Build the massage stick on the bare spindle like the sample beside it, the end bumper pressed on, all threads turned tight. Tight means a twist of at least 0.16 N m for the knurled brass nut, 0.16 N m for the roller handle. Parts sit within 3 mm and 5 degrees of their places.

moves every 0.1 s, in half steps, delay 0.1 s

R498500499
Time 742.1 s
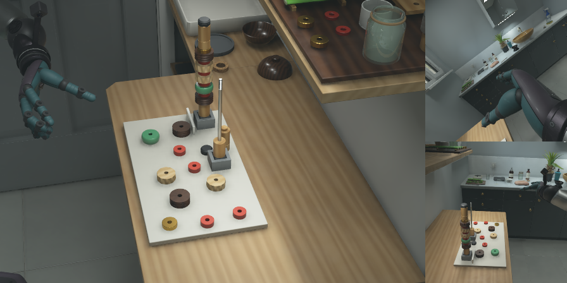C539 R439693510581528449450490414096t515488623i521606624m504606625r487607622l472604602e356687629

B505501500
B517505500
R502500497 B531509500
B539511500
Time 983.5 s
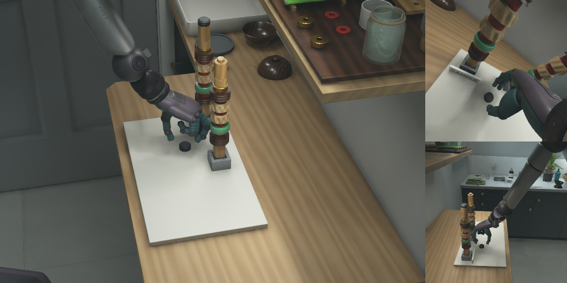C539 R488758574500600500600500506044t515517624i524576626m506576625r490540566l478539559e419629582

R498520499t500503500i500494500m500495500
Rt500503500i500494500m500495500
Rt500503500i500494500m500495500
Rt500504500i500494500m500495500
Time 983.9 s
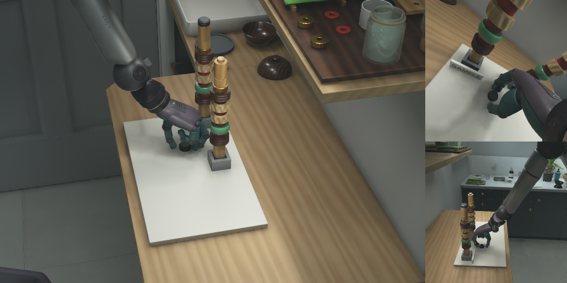C539 R488763574500600500600500506034t515521624i524569626m506570625r490540566l478539559e421634584

Rt500504500i500494499m500495500
Rt500504500i500493499m500495500
Rt500504500i500494500m500495500
R497496498t500499500i500501500m500495500
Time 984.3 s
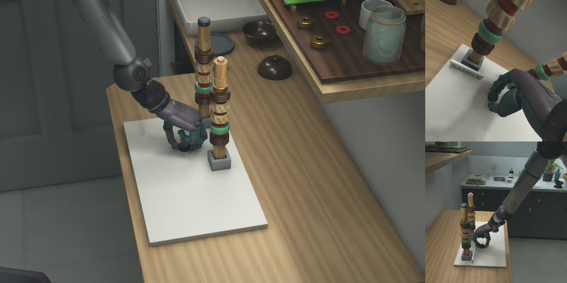C539 R488763574500600500600500506024t515525624i524563625m506564625r490540566l478539559e421634584

R497488498t501504499i499499499m500499499
R498474499t501513497i499495498m500497498r500501498l500500498
R501452498t501518496i499492498m500495497r500500497l501500497
R501430498501502498500m500493497r500500497
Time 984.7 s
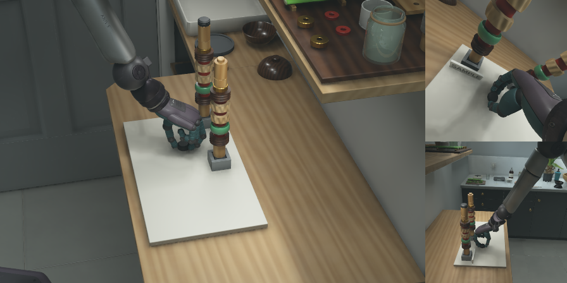C539 R488761574500600500600500506021t515526624i524562625m506563625r490540565l478539558e420631582

R502408497500504500500t501516496i498491497m500492497r500500497l501501498
R503388495500506500500m499491497r500500497l501501498
R505372496500508500500t501516496i498490497r500500497l500500498
R506362495500508500500t501517495r500500497l500500498
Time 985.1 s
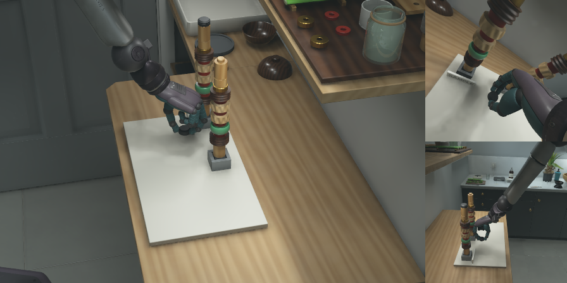C539 R489746574500600500600500504020t515526624i524562625m506562625r490540561l479540555e413618574

R506358495500510500500l500500498
R507358493500510500500t501518495r500501497l500501498
R510358492500510500500l500501498
R514360490500510500500
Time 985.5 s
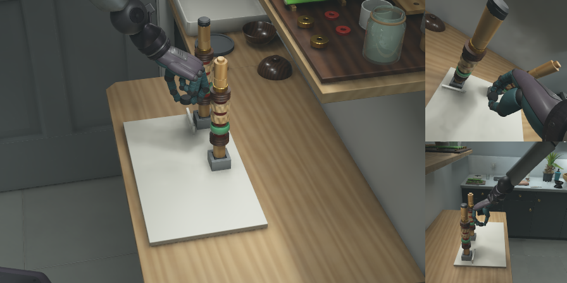C539 R490726573500600500600500499020t515526624i524561625m506562625r490540558l479540553e404608565

R518362484502510501500m500491496r499501499l500501499e449460433
R526364476502510501500
R535374470500508500500
R541386465500508500500r500501499
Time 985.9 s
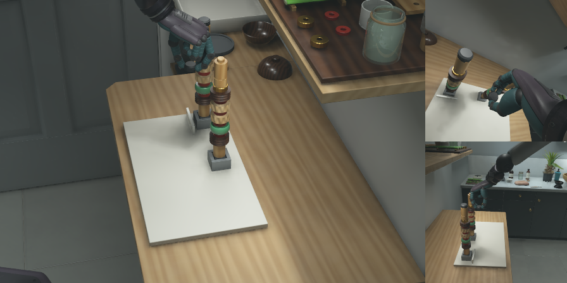C539 R494700571500600500600500492020t515526624i524561625m506562625r490542557l478542551e393600553

R545406463
R547426459500504500500
R546448461500504500500
R541466465
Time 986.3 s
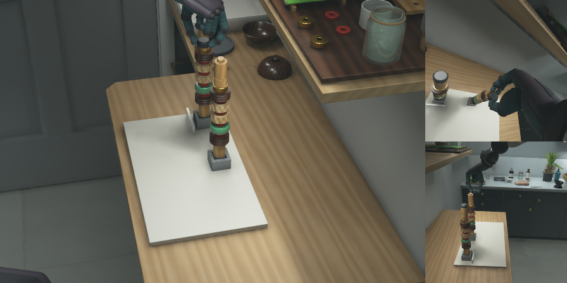C539 R501687566500600500599500489020t515526624i524561625m506562625r490542556l478542551e393599550

R534482472
R524490480
R512496486
R505498493
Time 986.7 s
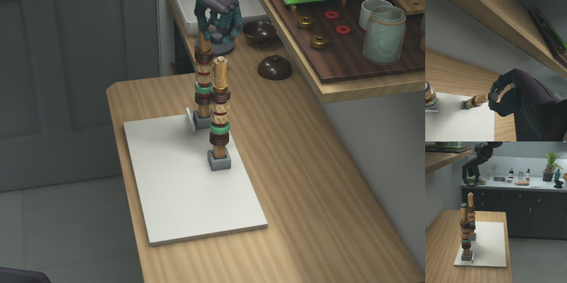C539 R508682561500600500599500488020t515526624i524561625m506562625r490542556l478542551e397601548

hold
hold
hold
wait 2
R498510499
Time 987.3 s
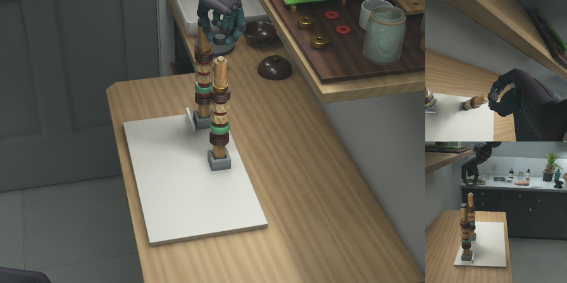C539 R508682560500600500599500488020t515526624i524561625m506562625r490542556l478542551e397601548

R498522499
R500532500
R501534498
R499532497
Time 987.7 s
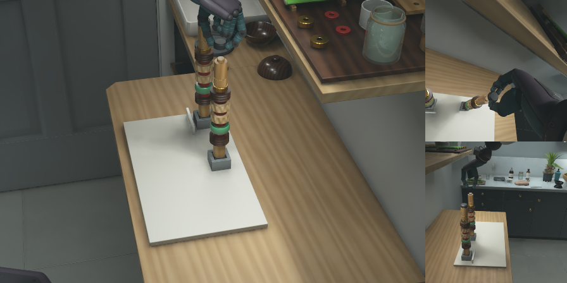C539 R508686560500600500599500488020t515526624i524561625m506562625r490542556l478542551e398602548

R498528499
R497522498
R497516498
R498510496
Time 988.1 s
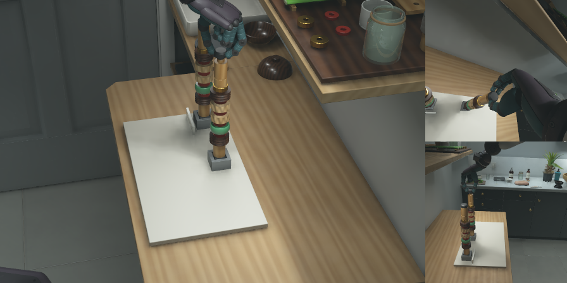C539 R509691561500600500599500488020t515526624i524561625m506562625r490542556l478542551e400603549

R497508498
R497508498
R497508498
R498506499
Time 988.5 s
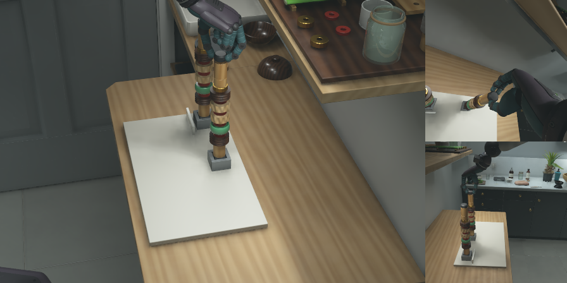C539 R509693560500600500599500488020t515526624i524561625m506562625r490542556l478542551e401603549

hold
hold
hold
Rt501509498i499495498m500496498
Rt500501500i500499500m500499500
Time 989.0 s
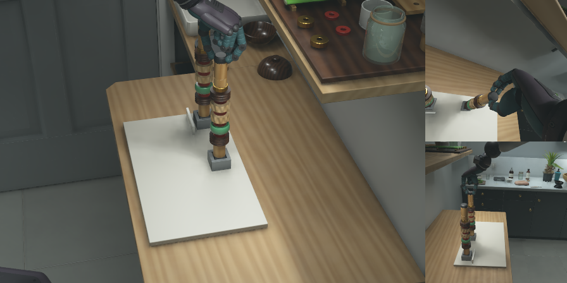C539 R509693560500600500599500488020t515526624i524561625m506562625r490542556l478542551e401604549

Rt500498500i500502500m500502500
R497498498t500496500i500504500m500504500
Rt500496500i500505500m500505500
hold
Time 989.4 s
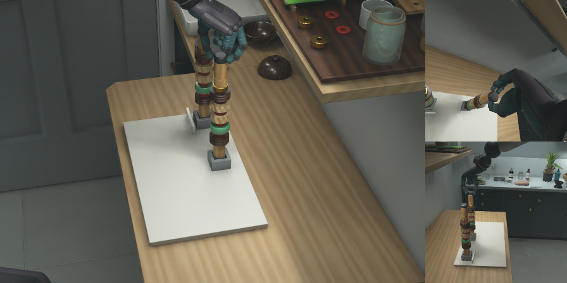C539 R509693560500600500599500488027t515523624i524564625m506565625r490542556l478542551e401604549

Rt500501500i500505500m500504500r500500503l501498502
Ri500503500r500499504l501497503
R497494498r500497504l500498505
R497486498t500501500r500499505
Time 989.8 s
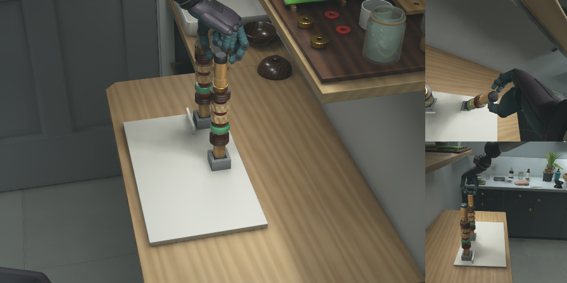C539 R509693560500600500599500488032t515523624i524570626m506570625r490541560l479539554e401604549

R495478497r500500504
R495476497r500501503l501500502
R495480497r500500502
Rr500500502l501500502
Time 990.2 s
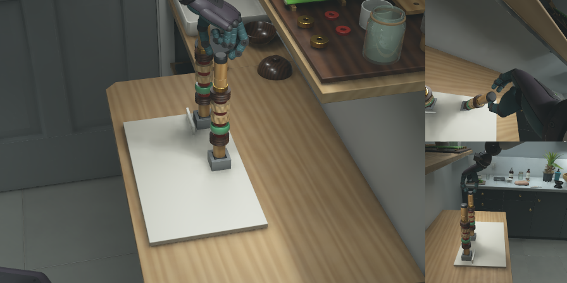C539 R508690560500600500599500488031t515523624i524570626m506570625r490541564l479539558e400603549

R497492498l500500502
hold
hold
hold
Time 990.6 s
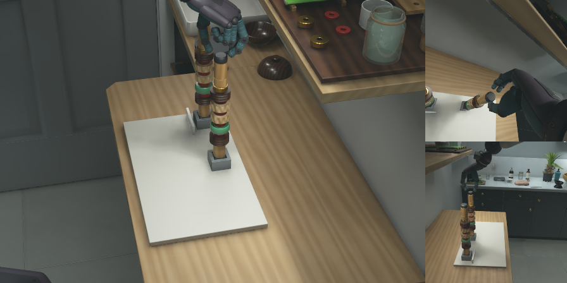C539 R508689560500600500599500488031t515523624i524570626m506570625r490541566l478539559e399603549

Rt500505500i500494500m500495500
hold
Rt500505500i500494500m501495500
Rt500505500i500494500m501495500
Rt500504500i500494500m500495500
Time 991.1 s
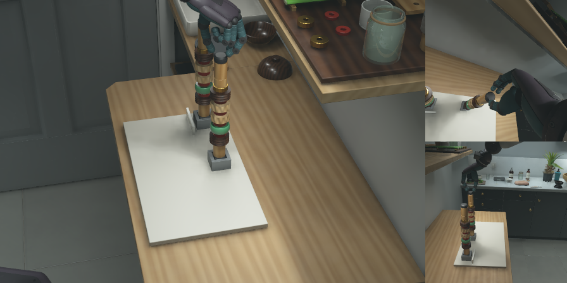C539 R508689560500600500599500488020t515529624i524563626m506564625r490541566l478539559e399603549

Rt500504500i500494500m500495500
Rt500504500i500494500m500494500
Rt500505500i500494500m500495500
Rt500505500i499494500m500494500
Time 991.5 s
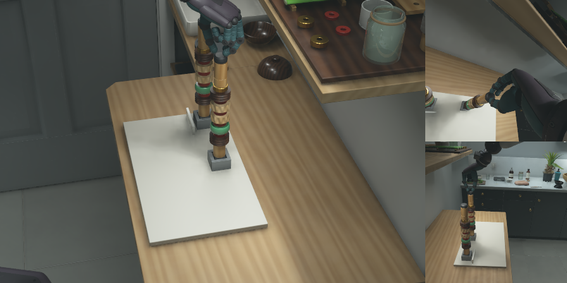C539 R508689560500600500599500488008t515534624i524555626m507557626r490541566l478539559e399603549

Rt500505500m500494500
Rt500505500
R498502499t500505500i500499499
R498508499t500503499i500498499m500498499
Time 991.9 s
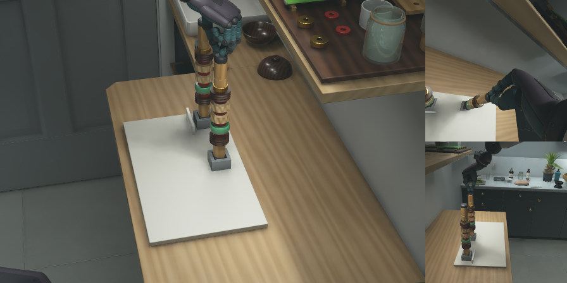C539 R508689560500600500599500488000t515540625i523551626m507551626r490541566l478539559e399603549

R497514498t501509497i499496498m499495498r500500499l500500499
R497518498t500504499i500500499m500498499r500500497l501500497
R497524498t501508497i500496498m500496498
R497532498r500500498l500501498
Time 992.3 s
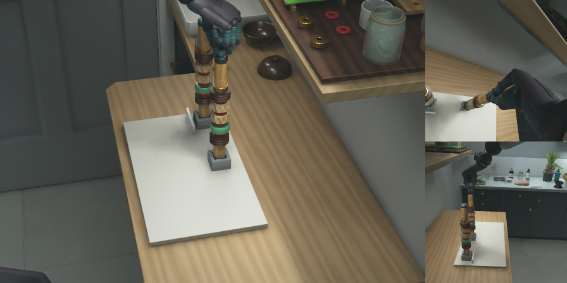C539 R508690560501600500599499488000t514539625i523546624m506548624r490541563l479539557e400603549

R497538498
R495544497
R495550497
R497554498
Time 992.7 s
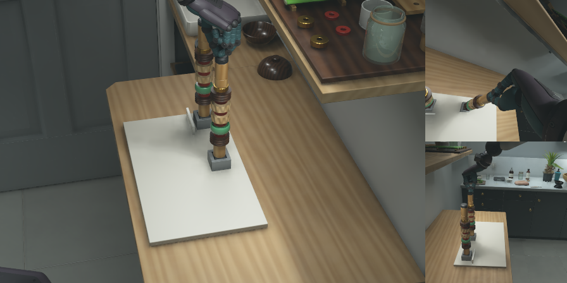C539 R508691560502600500599498488000t513538624i523544623m506547623r490541563l478540556e401603549

R497554498
hold
hold
R497536498t502509498m500499501
R497520498t502499500i502509503m501509503r500500501l501500501
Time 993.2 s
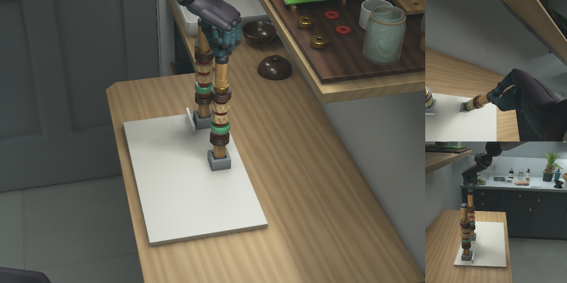C539 R508691561502600500599498488000t513538624i523544623m506547623r490541563l478540556e401603549

R497502498t501480502i504527505m501528504r500500502l500500502
R497484498t501467501i502541503m502538503
R489468495t501470500i500544500m500531501r500500502l500500502
R477456494i499536494m498521498
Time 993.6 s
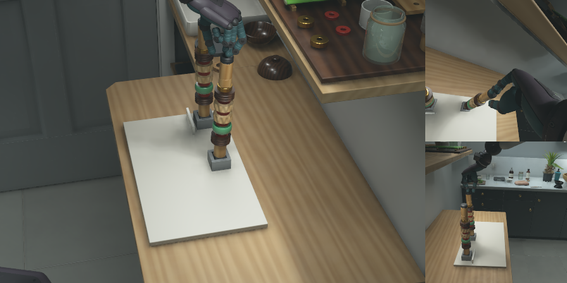C539 R508690561500600500599500488044t515515626i525571629m508578627r490541564l478540558e399603549

R445448492i498513497m498509499
R406454489i500501500m499503500l501499501
R376470486i500496501
R365486485i500497501
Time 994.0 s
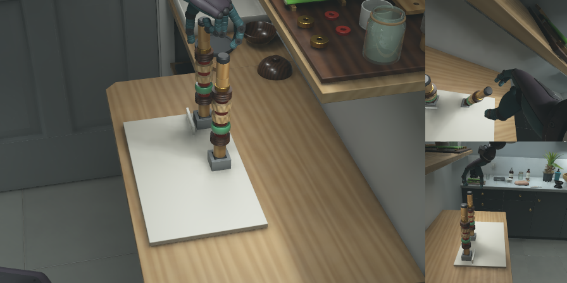C539 R499682559500600500599500488071t515504625i524592625m506590625r490541566l479539560e387597548

R366500484
R375504485
R391504486
R409504488
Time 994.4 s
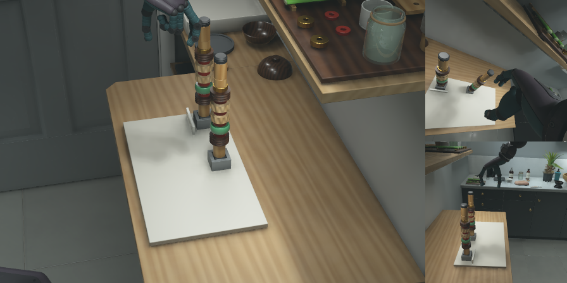C539 R478682557501600500599499488070t515504625i524590625m506590625r490541566l479539560e368593546

R432502493
R453502495
R473500496
hold
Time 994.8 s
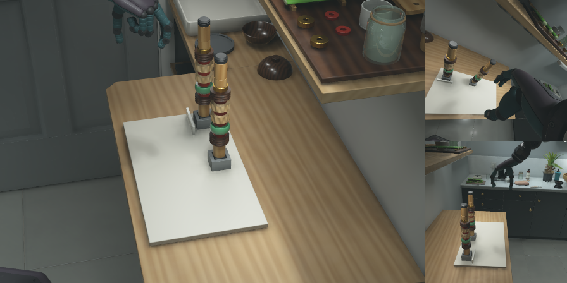C539 R468682556501600500599499488070t515504625i524590625m506589625r490541566l479539560e361592546

hold
hold
hold
hold
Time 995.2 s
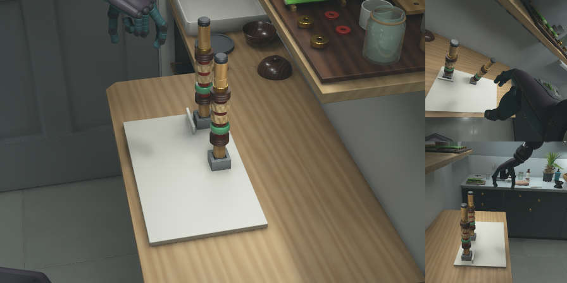C539 R466682556500600500599500488070t515504625i524590625m506589625r490541566l479539560e359592546

hold
hold
hold
hold
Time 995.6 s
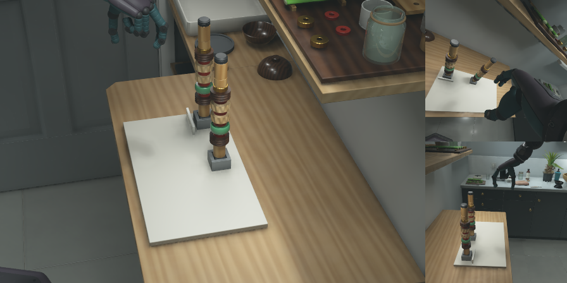C539 R466682556500600500599500488070t515504625i524590625m506589625r490541566l479539560e359592546

hold
hold
hold
hold
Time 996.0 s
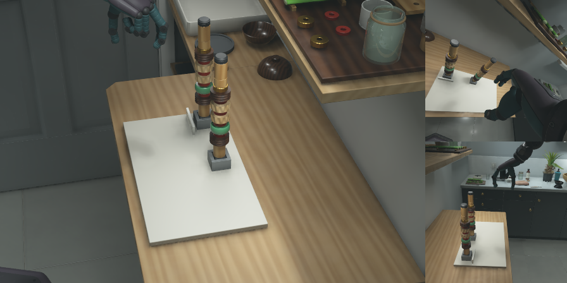C539 R466682556500600500599500488070t515504625i524590625m506589625r490541566l479539560e359592546

done
